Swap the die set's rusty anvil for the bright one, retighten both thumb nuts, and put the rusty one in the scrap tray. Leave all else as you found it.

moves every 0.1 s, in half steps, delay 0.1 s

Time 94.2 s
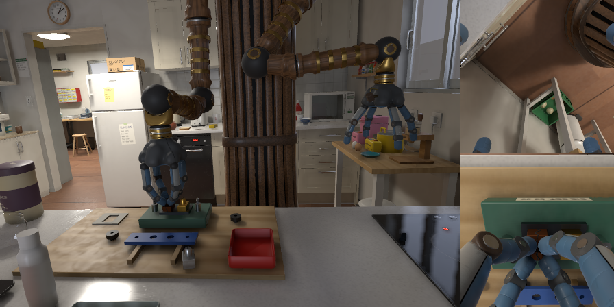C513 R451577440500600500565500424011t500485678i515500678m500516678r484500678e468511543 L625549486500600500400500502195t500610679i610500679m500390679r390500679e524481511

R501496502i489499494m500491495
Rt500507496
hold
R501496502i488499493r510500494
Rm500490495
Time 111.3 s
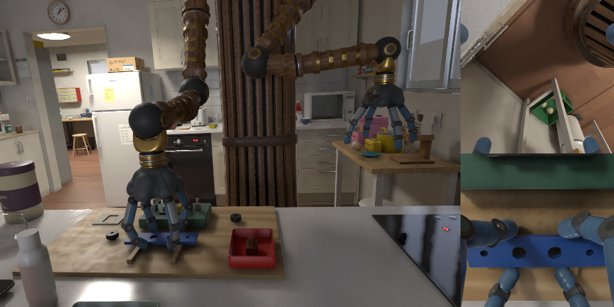C513 R453588407500600500565500424069t500456679i545500679m500544679r454500679e466503510 L625549486500600500400500502195t500610679i610500679m500390679r390500679e524481511

Rt500501500i499500500m500495500r505500500
R501498504500498500500t500501500i498500500m500498500r501500500
Rt500504498i494500498m501494497r505500498
Rt500508497i489500496m501490495r509499496
R501496502t500509497i487501495m501487495r512499496
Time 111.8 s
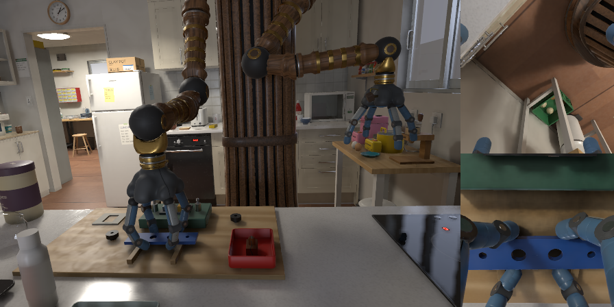C513 R453589407500600500566500425064t500458679i543499679m500541679r457501679e466503510 L625549486500600500400500502195t500610679i610500679m500390679r390500679e524481511

R501484502i489502496m501489496
R501466502r510498497
R502442509m502490497r510497497
R503424520i490503497m503490497
R505430545r510496497
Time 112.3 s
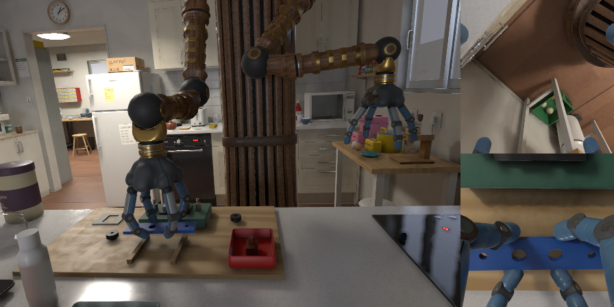C513 R453580408500600500566500425061t500459678i541498678m499540678r459502678e466504512 L625549486500600500400500502195t500610679i610500679m500390679r390500679e524481511

R508448571500502500500
R509472588
R508490593
R510502592i491504497r510495497
R509506585
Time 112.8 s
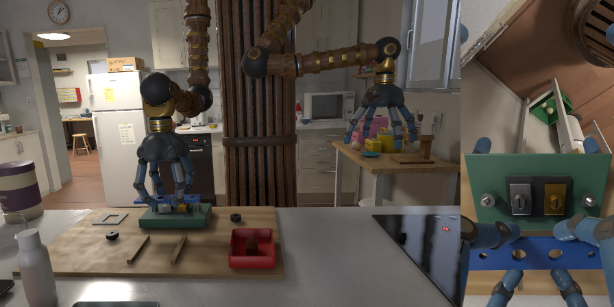C513 R455570429500600499565499424061t500459678i541498678m499540678r459501678e468509530 L625549486500600500400500502195t500610679i610500679m500390679r390500679e524481511

R508512561
R505514535
R503510516i491505497m504490497r510494496
hold
R501498502
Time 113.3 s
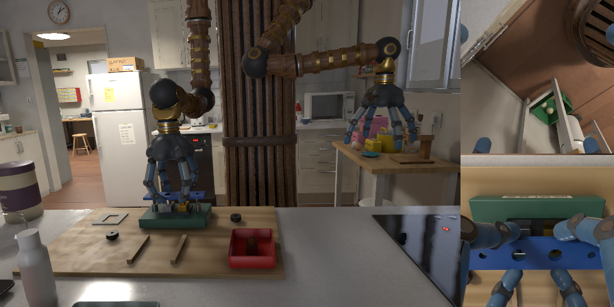C513 R456574440500600500565500424061t500459678i541499678m498540678r459501678e469511544 L625549486500600500400500502195t500610679i610500679m500390679r390500679e524481511

hold
Rm505490496
R501500502
R501502502
R501504502
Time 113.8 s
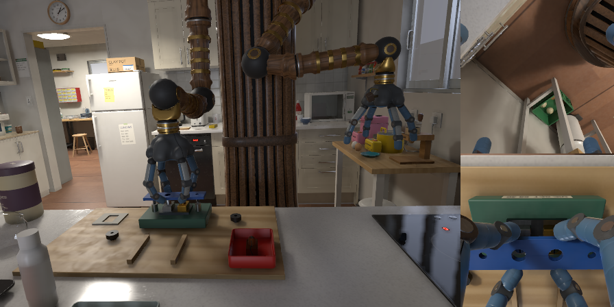C513 R456574440500600500565500424061t500459678i541499678m499540678r459501678e469511543 L625549486500600500400500502195t500610679i610500679m500390679r390500679e524481511

R501506502
R501506502
R500506503i491506497m506490497r510493496
R501508502
R501508502
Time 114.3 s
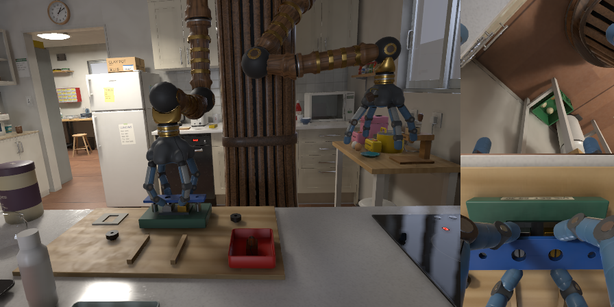C513 R456576440500600500565500424061t500459679i541499678m499540678r459501678e469511543 L625549486500600500400500502195t500610679i610500679m500390679r390500679e524481511

R501506502
R501506502
R501506502
R501506502m507490496
hold
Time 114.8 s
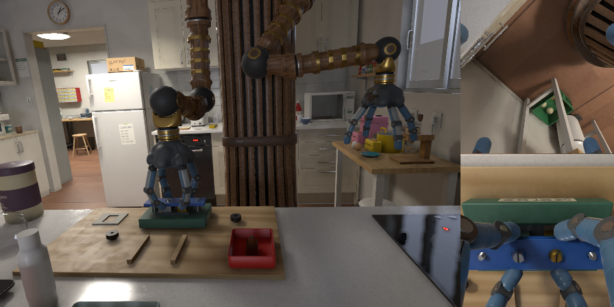C513 R456579440500600500565500424061t500459679i541499678m499540679r459500678e469511543 L625549486500600500400500502195t500610679i610500679m500390679r390500679e524481511

hold
R501500502t500506498i493504498m504493498r507496498
Rt500502499i498502499m502497499r503498499
Rt500499500i501500500m500501500r499500500
Rt500499500i501500500m500501500r499500500
Rt500498500i502501500m501502500r498500500
Rt500498500i503501500m501503500r498499500
Rt500495500i505501500m501506500r495499500
Rt500495500i505501500m501506500r495499500
Rr497500500
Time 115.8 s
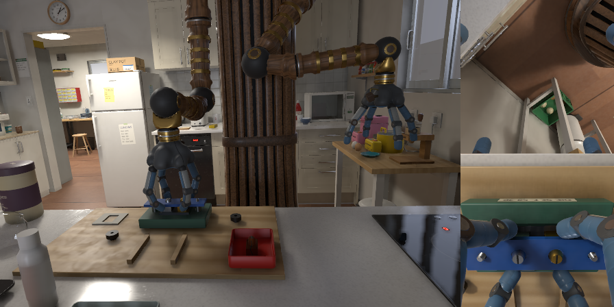C513 R456579440500600500565500424072t500454679i546499678m499545679r454500678e469511543 L625549486500600500400500502195t500610679i610500679m500390679r390500679e524481511

Rt500499500m501502500
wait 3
R503496503
R503492503
R503474503500496500500
R508456501500486500500t500503500i498500500m500498500r502500500
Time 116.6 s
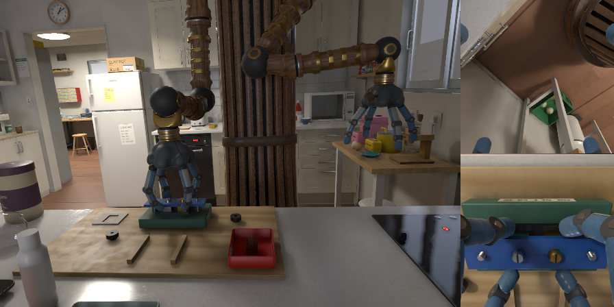C513 R456578440500600500565500424077t500452679i548500679m500548679r452500678e469511544 L625549486500600500400500502195t500610679i610500679m500390679r390500679e524481511

R540452496500466500500t500508500i492500500m500492500r507500500
R575462491500446500500t500512500i489500500m500488500r511500500
R594478489501436502500t500512500i489500500m500488500r511500500
R601492488501434502500t500505500i490500500m500494500r510500500
R602498487500434500500t500505500i495500500m500495500r504500500
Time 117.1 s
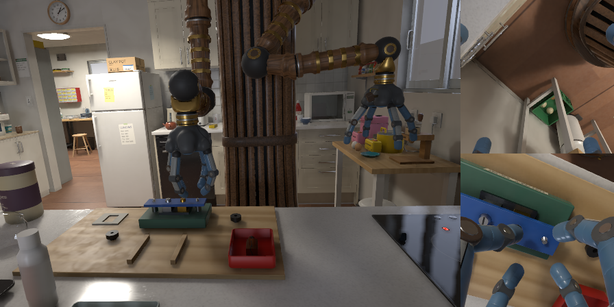C513 R473569438499600500591501459052t500465679i537500679m500536679r463500679e470511542 L625549486500600500400500502195t500610679i610500679m500390679r390500679e524481511

R599502490500436497500t500501500i499500500m500499500
R595516491500436497500t500504498i497500498m500495498r504500498
R585530491499438498500t500501500i498500500m500498500r502500500
R555542495500448500500t500502499i497500499m500497499r502500499
R526546500499462498500t500504499i494500498m500494498r505500498
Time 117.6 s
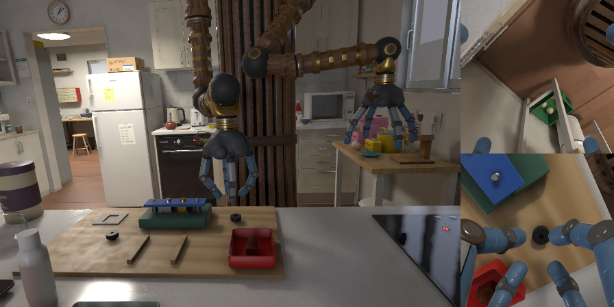C513 R498574434499600500598500518044t500468678i532500678m500532678r468500678e473511536 L625549486500600500400500502195t500610679i610500679m500390679r390500679e524481511

R507530502499480498500t500507497i490500496m500489496r510500496
R500508503499494498500
Rt500496502i505500503m500505503r496500503
hold
Rm500508503
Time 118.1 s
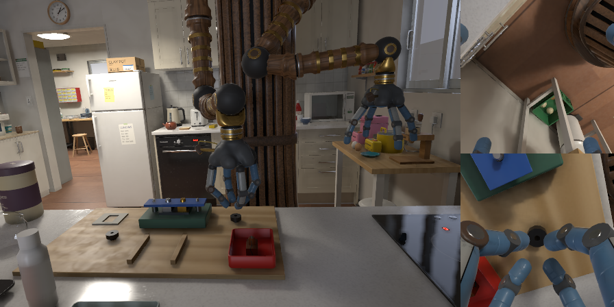C513 R499579434500600500595500532035t500472677i527500677m500526677r473500677e474510535 L625549486500600500400500502195t500610679i610500679m500390679r390500679e524481511

hold
hold
R498500501
hold
hold
hold
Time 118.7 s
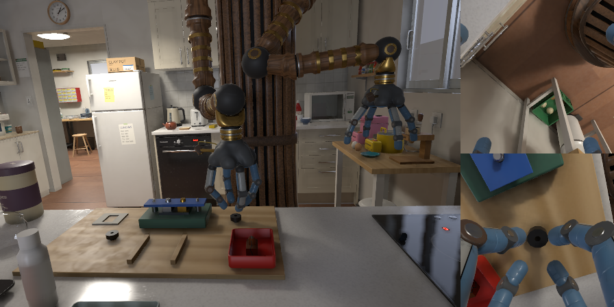C513 R499579434500600500595500531044t500468679i532500679m500532679r469500679e474510536 L625549486500600500400500502195t500610679i610500679m500390679r390500679e524481511

R501514502
R503530503
R503536503
R500536503t500502500i497500500m500498500r503500500
R500528503t500508500i495500500m500492500r505500500
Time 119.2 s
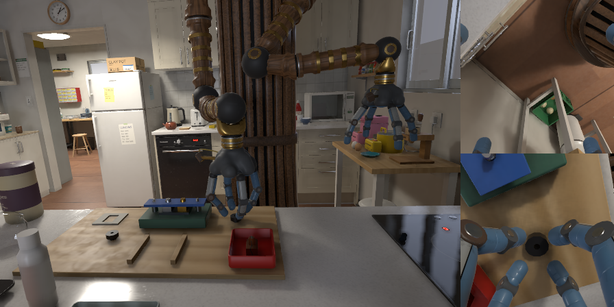C513 R499586434500600501595500531044t500468679i532500679m500532679r469500679e474510535 L625549486500600500400500502195t500610679i610500679m500390679r390500679e524481511

R500518503t500505500i495500500m500493500
R501508502t500505500i494500500r505500500
Rt500504500i494500500m500495500r505500500
Rt500501500i498500499m500498499r502500499
Rt500505497i492500496m500491496r508500496
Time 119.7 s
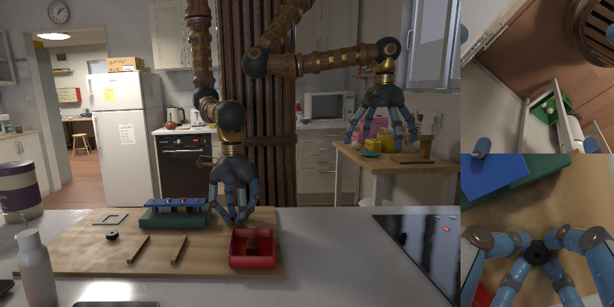C513 R499590434500600500595500531028t500476679i524500679m500524679r476500679e474510535 L625549486500600500400500502195t500610679i610500679m500390679r390500679e524481511

R500496503t500509495i487500493m500486493r513500493
R498480501500494500500t500512494i484501491m500483491r516500491
R498460501500486500500r515500492
R491432502500464500500
R478412508500442500500
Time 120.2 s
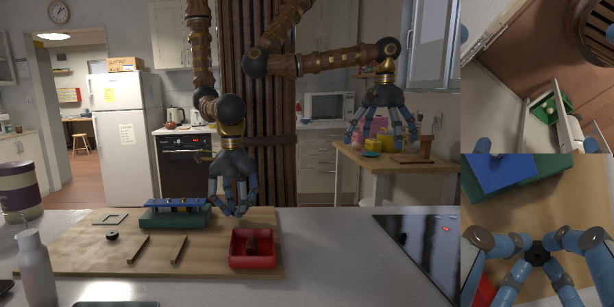C513 R499584434500600500592500539024t500478678i522500677m500522678r478501677e474510536 L625549486500600500400500502195t500610679i610500679m500390679r390500679e524481511

R450420512500434500500i485500493r515499493
R422444514501432502500
R404474515501430502500
R403496516501434502500
R427512515501450502500
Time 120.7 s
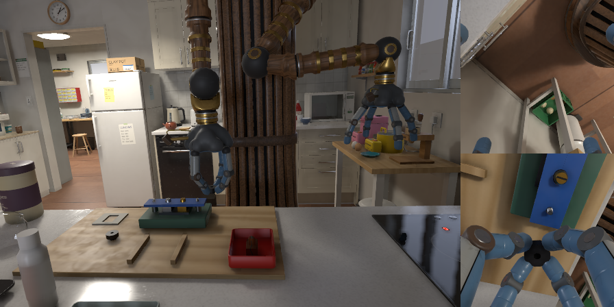C513 R481569437500600500550500586024t500478678i522499678m500522678r478500678e471511540 L625549486500600500400500502195t500610679i610500679m500390679r390500679e524481511

R459518510500468500500
R482512507500486500500
hold
R501498502
hold
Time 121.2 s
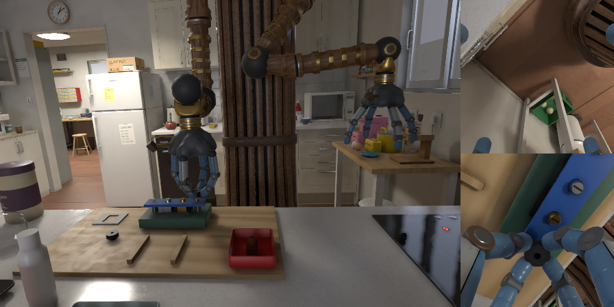C513 R472571439501600500532500595024t500478678i522499678m500522678r478500678e470511543 L625549486500600500400500502195t500610679i610500679m500390679r390500679e524481511

hold
R501502502
R501504502
R501504502
R501506502
R501508502
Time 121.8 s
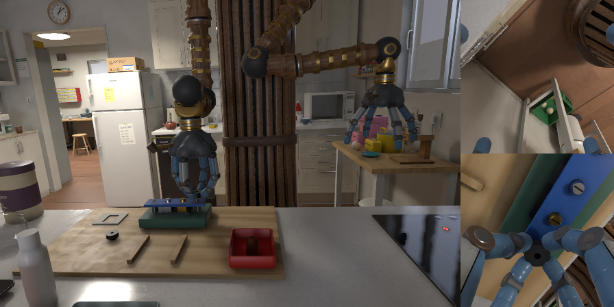C513 R472572439500600500532500595024t500478678i522499678m500522678r478500678e470511543 L625549486500600500400500502195t500610679i610500679m500390679r390500679e524481511

R501506502
R500504503i485501492m499484492r514498493
hold
hold
R500500500500540500500
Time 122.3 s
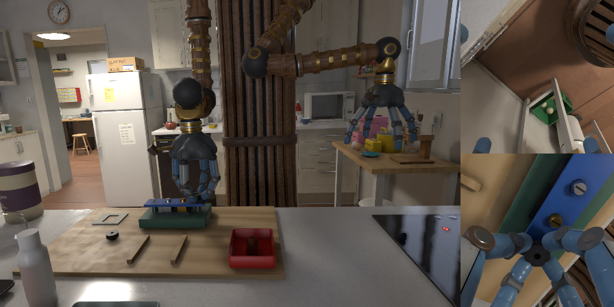C513 R472574439500600500532500595024t500478678i522499678m500522678r478501678e470511543 L625549486500600500400500502195t500610679i610500679m500390679r390500679e524481511

R501500502500580500500
R501500502500594500500
R501500502500594500500
R500500500501594502500
R500500500501594502500
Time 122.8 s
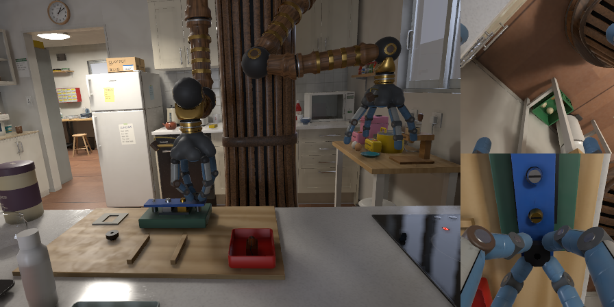C513 R472574439500600500583500556024t500478678i522499678m500522678r478501678e470511543 L625549486500600500400500502195t500610679i610500679m500390679r390500679e524481511

R501500502500594500500
R500500503500594500500
R498500501500594500500
R498500501500594500500
R501500502500594500500
